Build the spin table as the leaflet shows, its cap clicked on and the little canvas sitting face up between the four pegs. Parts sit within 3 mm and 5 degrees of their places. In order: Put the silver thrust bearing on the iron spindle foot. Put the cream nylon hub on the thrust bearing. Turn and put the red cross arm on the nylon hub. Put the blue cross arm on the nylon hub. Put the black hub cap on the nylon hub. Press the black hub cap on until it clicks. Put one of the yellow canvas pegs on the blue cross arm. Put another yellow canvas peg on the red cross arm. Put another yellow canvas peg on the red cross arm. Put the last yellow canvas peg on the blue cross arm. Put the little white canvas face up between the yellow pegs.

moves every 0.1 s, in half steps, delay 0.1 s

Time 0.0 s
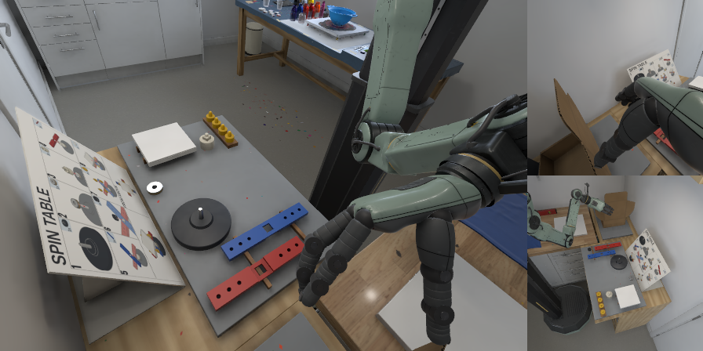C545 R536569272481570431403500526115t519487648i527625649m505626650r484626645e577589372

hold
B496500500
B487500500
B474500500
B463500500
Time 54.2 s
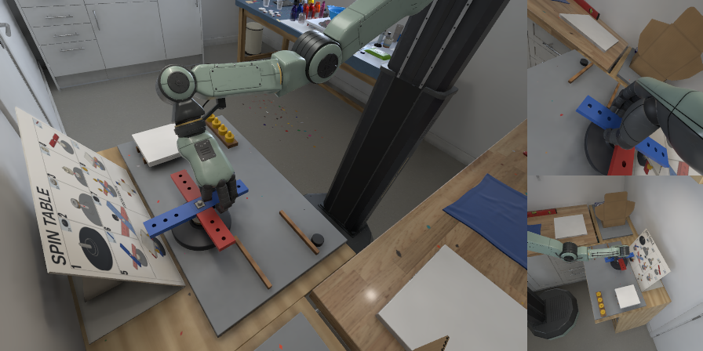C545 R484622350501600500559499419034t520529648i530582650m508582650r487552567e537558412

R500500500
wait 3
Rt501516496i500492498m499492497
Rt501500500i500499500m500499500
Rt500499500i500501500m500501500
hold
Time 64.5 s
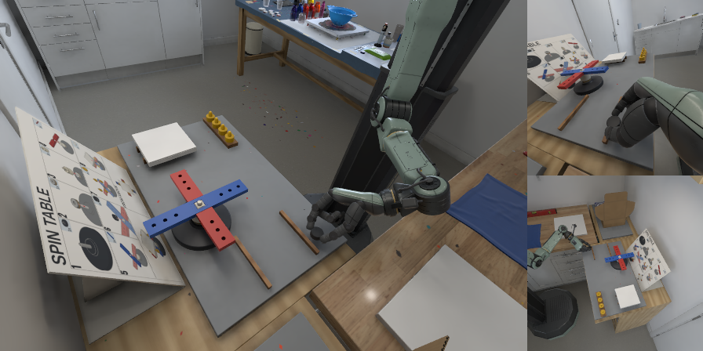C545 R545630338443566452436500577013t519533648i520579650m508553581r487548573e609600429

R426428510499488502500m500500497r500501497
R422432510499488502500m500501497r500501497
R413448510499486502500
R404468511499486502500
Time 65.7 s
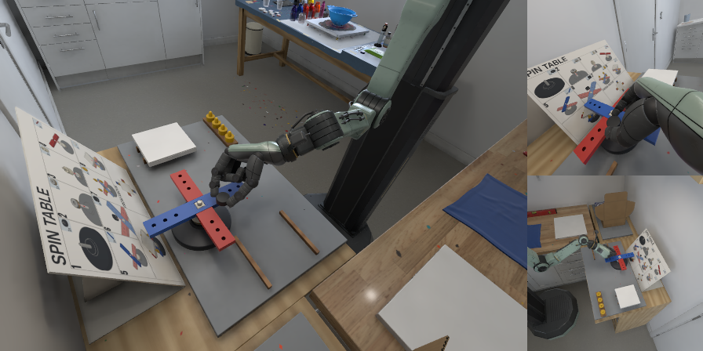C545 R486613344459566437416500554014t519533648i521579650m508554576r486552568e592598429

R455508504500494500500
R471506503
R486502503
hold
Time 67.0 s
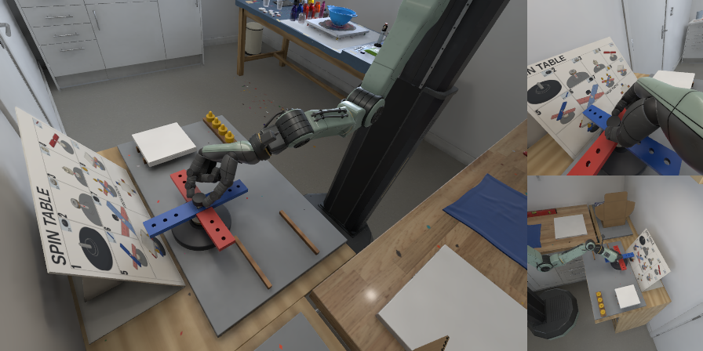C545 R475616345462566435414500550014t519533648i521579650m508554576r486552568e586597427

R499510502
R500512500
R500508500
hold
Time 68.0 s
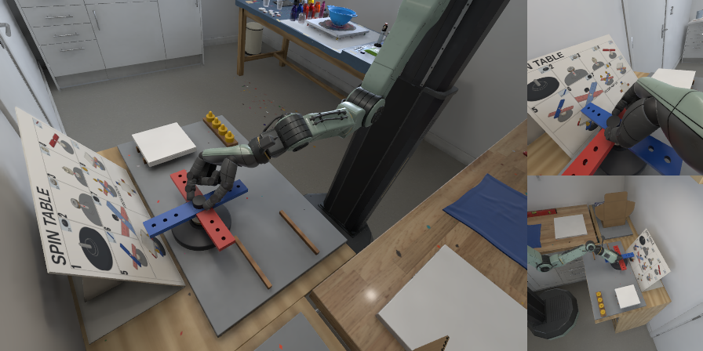C545 R475619345462566435414500550016t520532648i521580650m508554576r486552568e586597427

R500502500
Rt500497500i500503500
Rt499492500i499508500m500499504r500499503
Rt499491500i499507500m500499507r500499506
Rt499492500i499504500m500500507r500499506
R501498498t499494501m500500507r501499506
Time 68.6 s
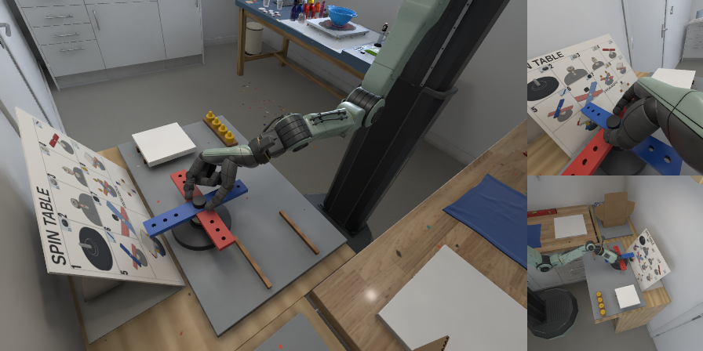C545 R475619345462566435414500550025t520526648i520587650m508553579r486551571e587597427

R501482498m500500507r501498505
R503466497m500500503r501498505
R522470490t500503500m500500503r500499503
R538484482t500504500
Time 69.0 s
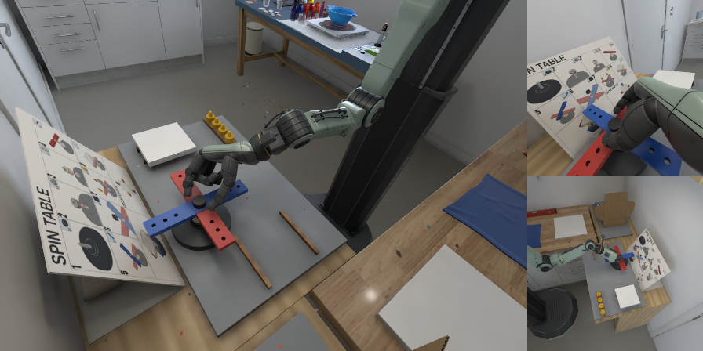C545 R476614344462566435414500551031t519520649i519588650m508553587r487549579e587597427

R533500484t500504500
R517512490m500500501
R506518496
R501518498
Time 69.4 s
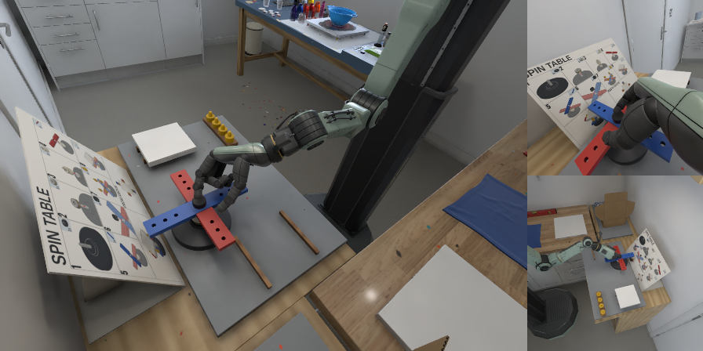C545 R482615341462566436414500551027t519524649i519588650m508553589r487549579e589597427

R500518500
R501522498
hold
R499516497
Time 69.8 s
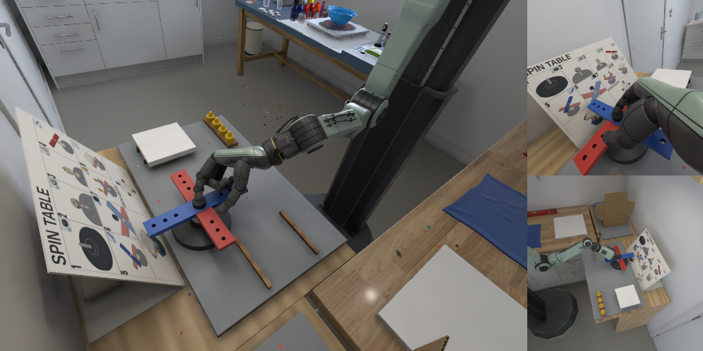C545 R482616342461565435414499551027t519524649i521587650m508553589r487549579e590597427

R499502497500498496500i498500500
R499488497i498501500
R498486499i498500500
hold
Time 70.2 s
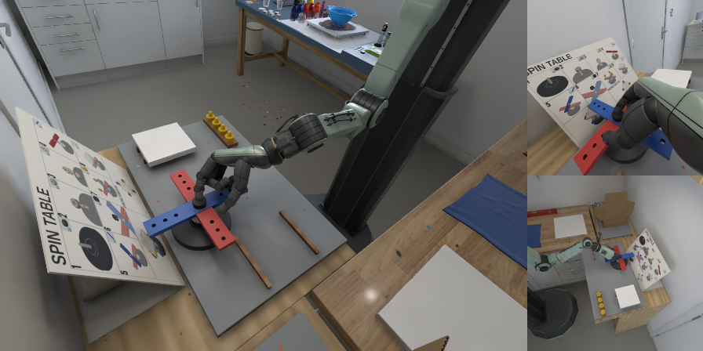C545 R482615341462566435413500550027t519524649i519588650m508553589r487549579e589597427

R500496500i500499500
R500498500i500499500
R499498502
R503488512
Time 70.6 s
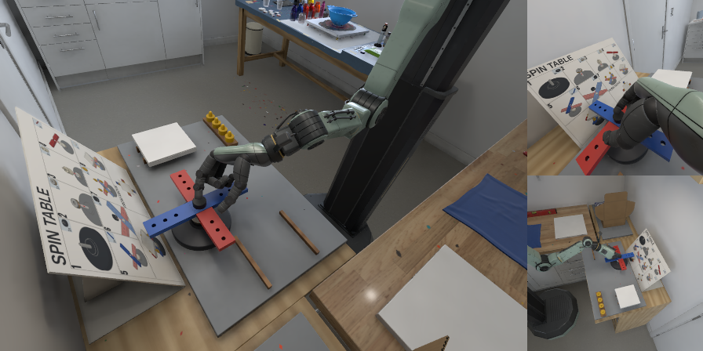C545 R482614341463566435413500550027t519524649i519588650m508553589r487549579e589597427

R507480525
R502488546500496500500
R492502569497494501500
R487510586497492501500
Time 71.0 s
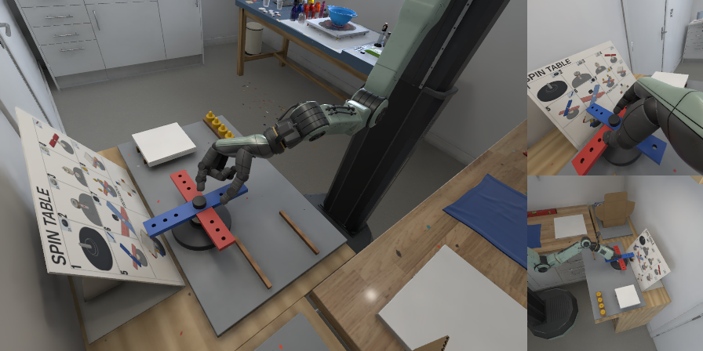C545 R483611347463566435413500549027t519524649i519588650m508553589r487549579e591598431

R485514596497490501500
R484514598497490501500
R486514598497490501500
R486514598497490501500
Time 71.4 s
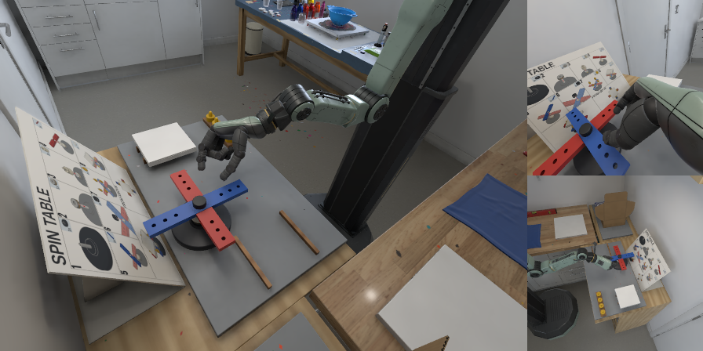C545 R480614367468564431409500542027t519524649i519588650m508553589r487549579e597601442

R484514598497490501500
R484516598499490502500
R484516598500492500500
R484514598498492499500
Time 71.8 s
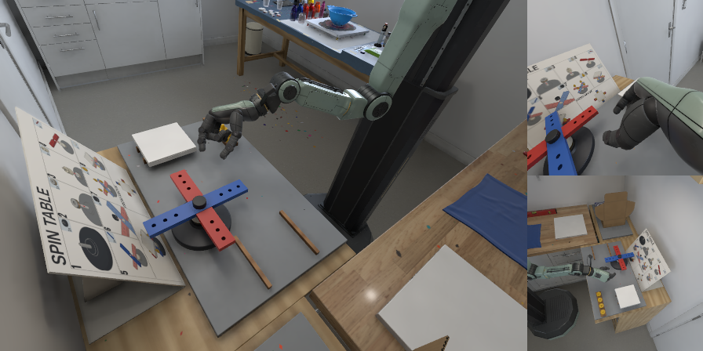C545 R477617389474563427406500534027t519524649i519588650m508553589r487549579e602602448

R484514598497490501500
R484512598499490502500
R484510598500490500500
R484510598498490499500
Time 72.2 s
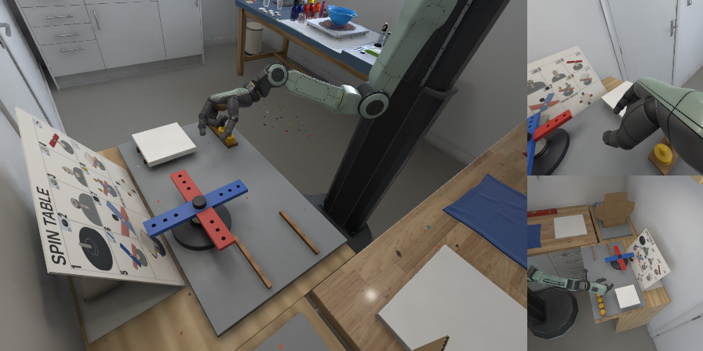C545 R473620414480562424404501526027t519524649i519588650m508553589r487549579e599602452

R484510598497490501500
R484508598499490502500
R484508598500490500500
R484508598500490500500
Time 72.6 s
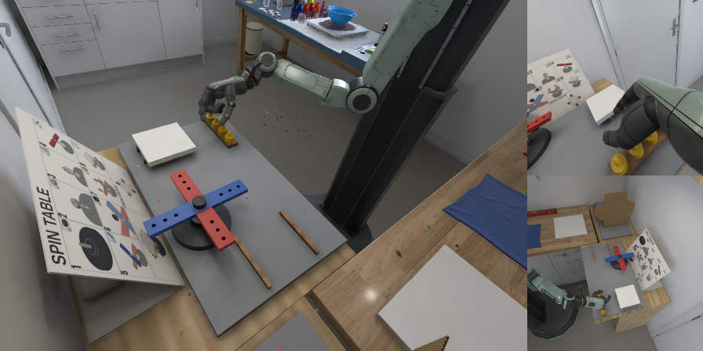C545 R470622433485560421402500519027t519524649i519588650m508553589r487549579e593601456

R484508598498490499500
R485512596498490499500
R487518592500492500500
R488520578500492500500
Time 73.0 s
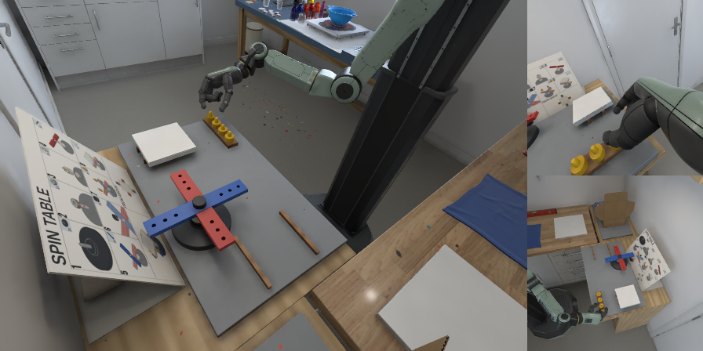C545 R467624458491558419401500511027t519524649i519588650m508553589r487549579e578596468

R489520561500494500500
R493516543500496500500
R496512529
R498506514503498499500
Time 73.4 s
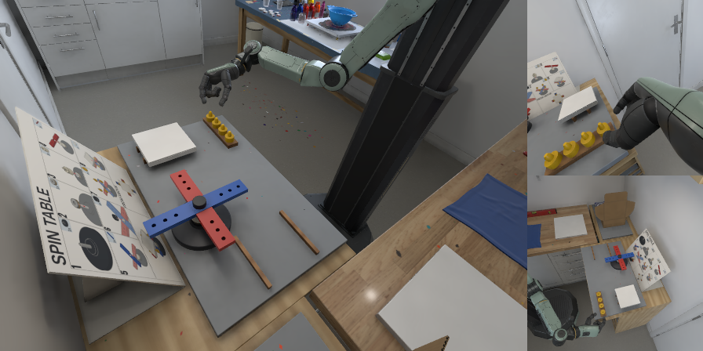C545 R465628470495557418400500506027t519524649i519588650m508553589r487549579e572592475

hold
hold
hold
hold
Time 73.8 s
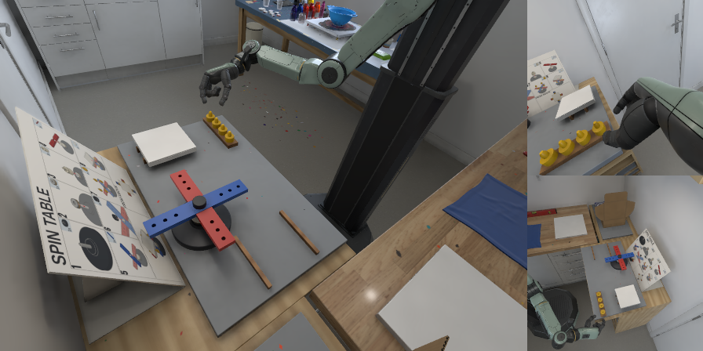C545 R465629471496558419400500505027t519524649i519588650m508553589r487549579e571591475

R498506484
R497512466
R498516454
R499518452499502502500
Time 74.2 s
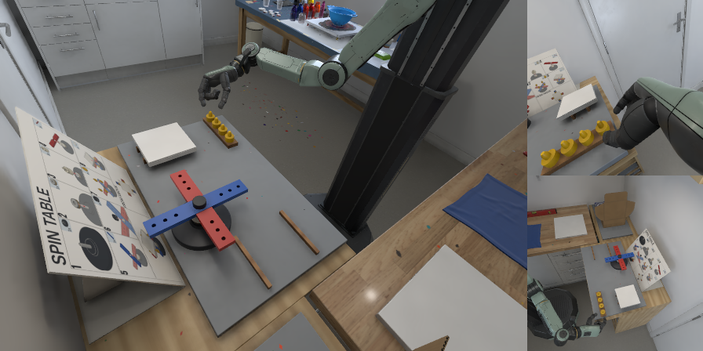C545 R464631465496558419400500505027t519524649i519588650m508553589r487549579e573592472

R498520460
R499520471
R500518485
R499514491
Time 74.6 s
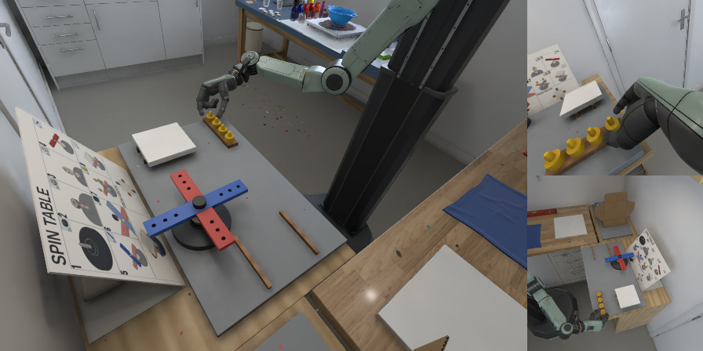C545 R464636458495558419400499506027t519524649i519588650m508553589r487549579e574594469

hold
hold
hold
Rt500505500i500496500
Rt500508500i501492500
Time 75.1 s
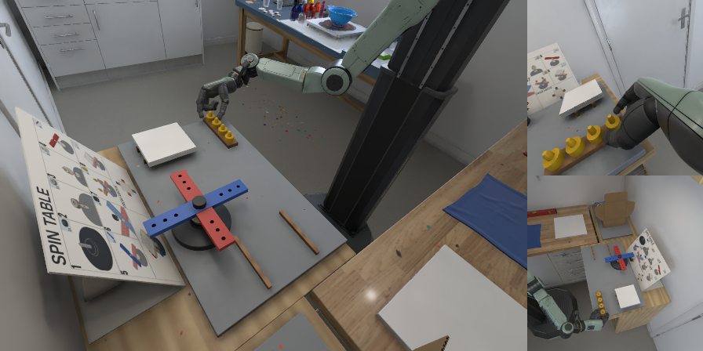C545 R464636458495558419400499506026t519525649i519587650m508553589r487549579e574594469

Rt500511500i501489500
Rt500511500
Rt500504499i500496499
Rt501509497i501492497m500500497r500500497
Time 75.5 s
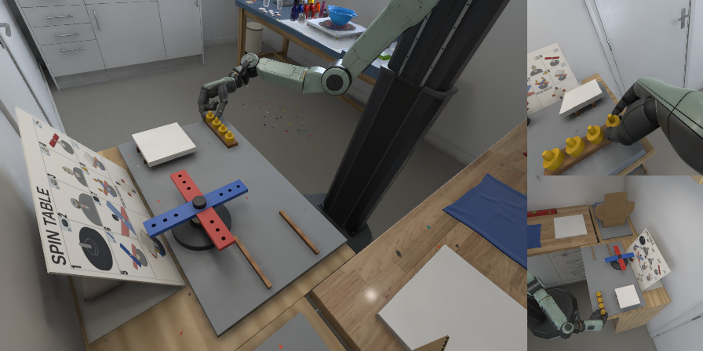C545 R464636458495558419400499506014t519533650i520580651m508553589r487549579e574594469

Rt501514495i502486495m500500496
Rt501515496i502486496r500500496
R500494500t501516496i502486497m500500496r500500497
R500482500m500500496r500500497
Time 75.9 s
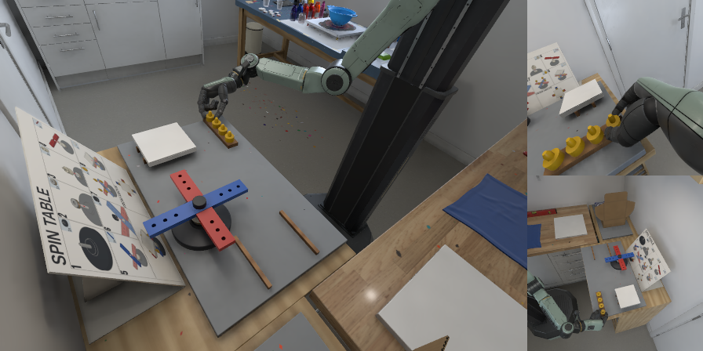C545 R464636458495558419400499506013t519533649i520578650m508553585r487549575e574594469

R501466498m500500496r500500497
R499450491i502486496m500500496r500501497
R499440476
R500434454t502515496i502485496m500500496r500501497
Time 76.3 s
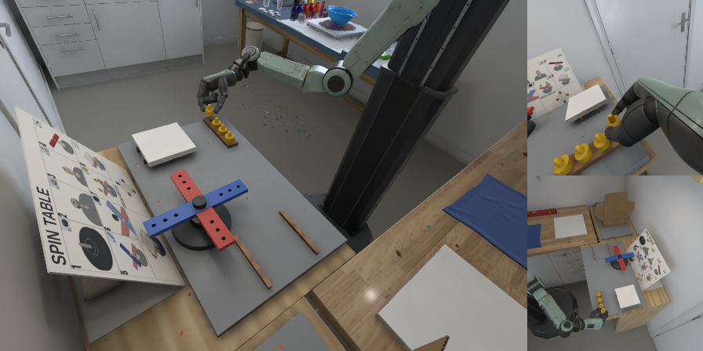C545 R464626455494558419400499506013t519533649i520578650m508553580r487550571e576595467

R499434436498502499500
R496440424m500501497r500501497
R497454416500502500500
R496472409
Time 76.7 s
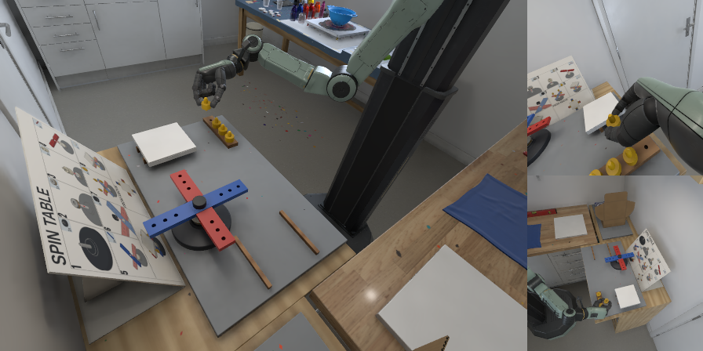C545 R463613439493558419400500508014t519533648i520578650m509554576r487551568e579597461

R495488404497502501500
R497496401497502501500
R497498401500504500500
R496500403
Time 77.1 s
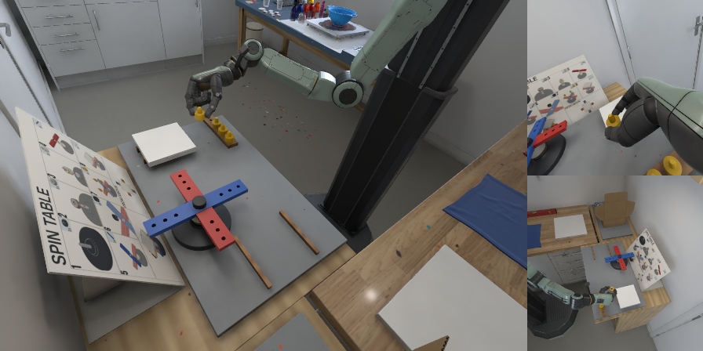C545 R462611420492558419400500509014t519533648i520578650m509554576r487551568e580598456

R496500403
R496498403499502502500
R496498403499504502500
R496500403
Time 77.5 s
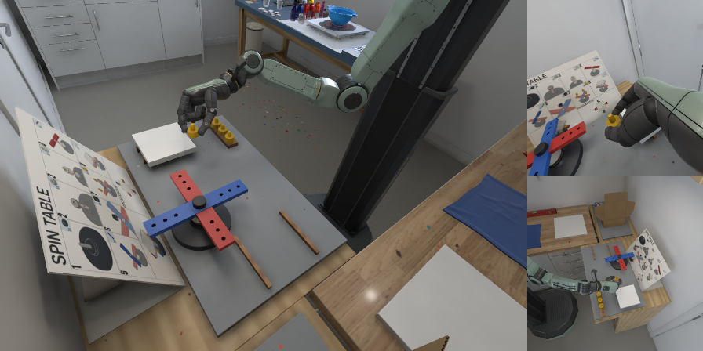C545 R461611395490558419401500511014t519534648i520579650m509554576r487551568e581598448

R496500403498504499500
R496502403
R496500403500502500500
R496500403
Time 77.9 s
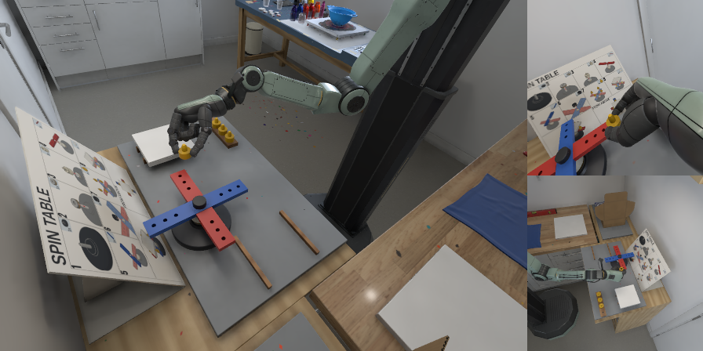C545 R460611373489558419401500513014t519534648i520579650m509554576r487551568e578596441

R496500403500504500500
R496498403
R497502405499504502500
R496506409
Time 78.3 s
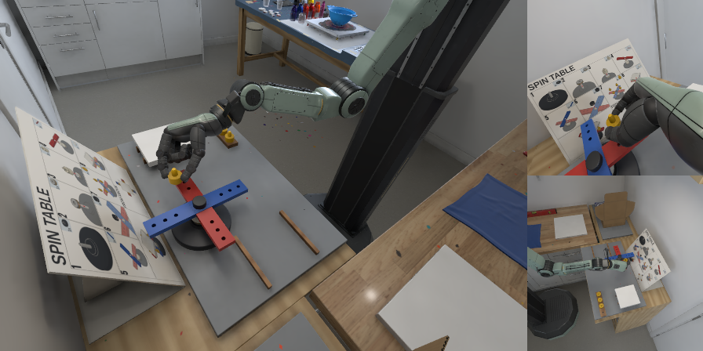C545 R459611354488558419401500515014t519534648i520579650m509554576r487551568e574594435

R496508418502502501500
R496510433
R497510451500502500500
R499506467
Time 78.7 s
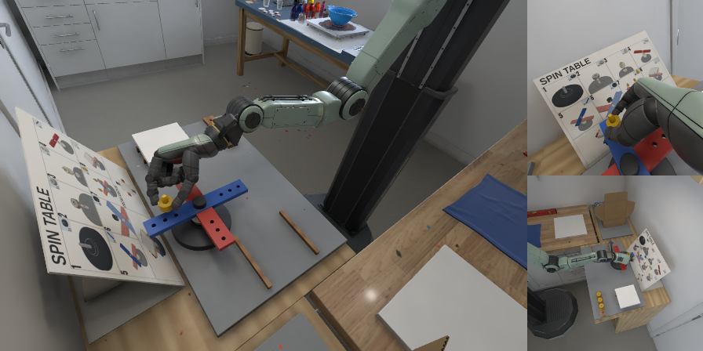C545 R458613335487558420401500516014t519534648i520579650m509554576r487551568e569590424

R499504482
hold
hold
hold
R500500500
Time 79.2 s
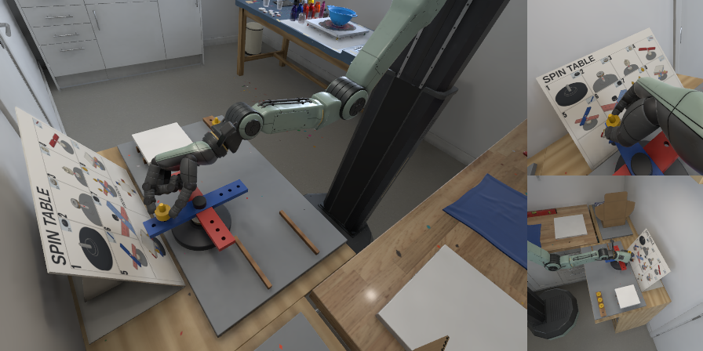C545 R458614333486558420401500517014t519534648i520579650m509554576r487551568e568589423

hold
R500502500
R500504500
R500506500
R500508500
R500510500
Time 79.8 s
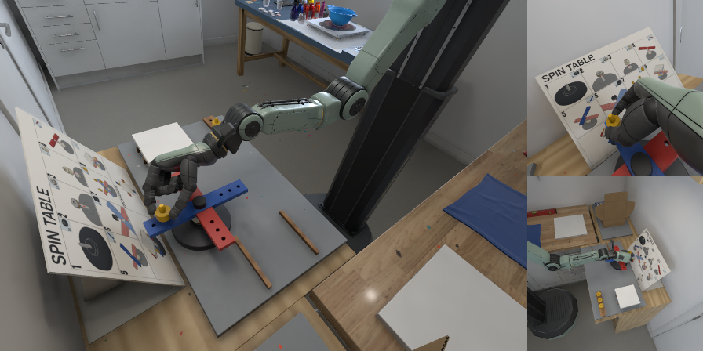C545 R458615333486558420401500517014t519534648i520579650m509554576r487551568e568589423

R500510500t503515496r500501499
R500510500
R500508500
R500508500
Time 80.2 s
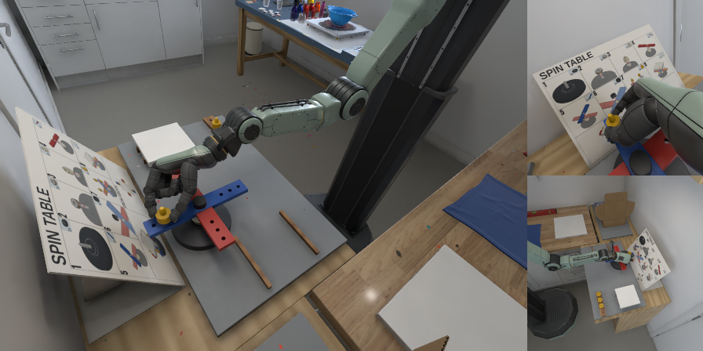C545 R458617333486558420401500517014t520534649i520579650m509554576r487552567e568589423

R500508500
hold
hold
hold
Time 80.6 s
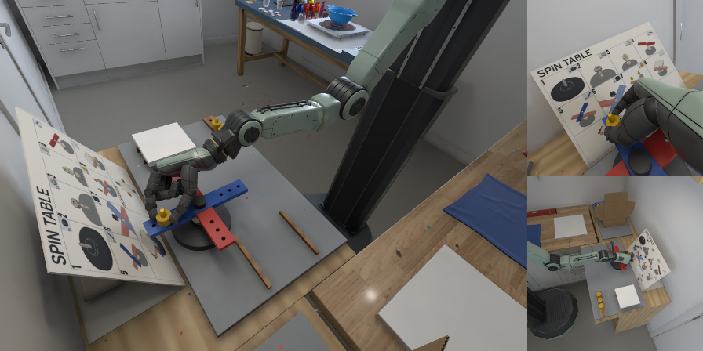C545 R458618333486558420401500517014t520534649i520579650m509554576r487552567e568589423

Rt501507498i501493498
Rt499500500i500499500
Rt500499500i500501500
hold
Rt501500500i500501500
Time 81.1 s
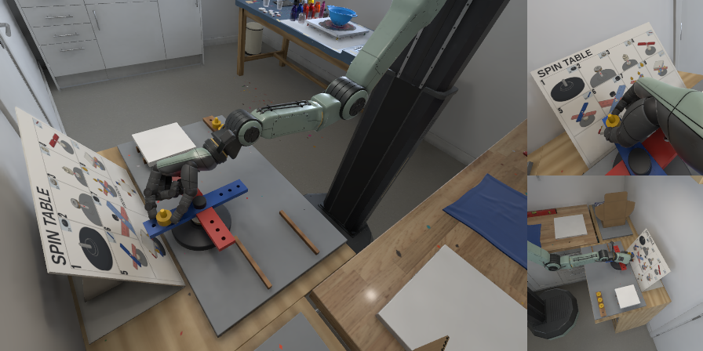C545 R458618333486558420401500517016t520531649i520580650m509554576r487552567e568589423

Rt501499500i500501500
Rt500495500i499505500m500500501r500500501
Rt499492500i499508500m500499506r500498506
Rt499494500i499506500m500498509
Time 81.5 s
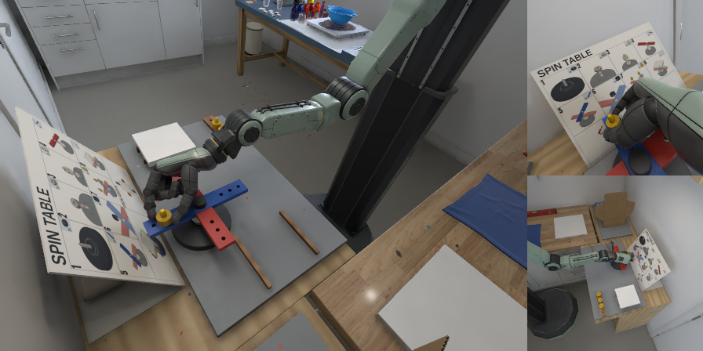C545 R458618333486558420401500517021t520529649i520583650m508554576r487552568e568589423

Rm500498509r500499506
Rm499500507r500499506
Rm499500503r500499506
R501492507m500501503
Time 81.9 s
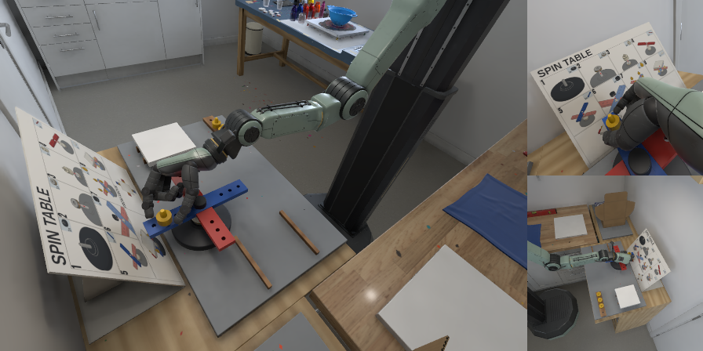C545 R458618333486558420401500517027t520524649i519588650m508552587r487549577e568589423

R503478514
R504470532r500500501
R508474553
R510486574
